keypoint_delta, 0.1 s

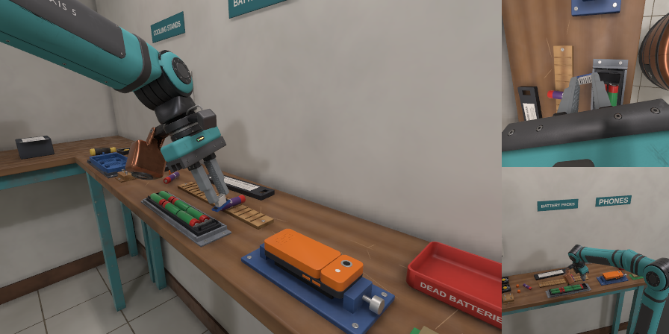R -72 198 504, 37 93 -7, -56 17 -81, 21. Camera 271, -1 28 96, 100 4 0

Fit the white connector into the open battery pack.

R475512487489501465505495505
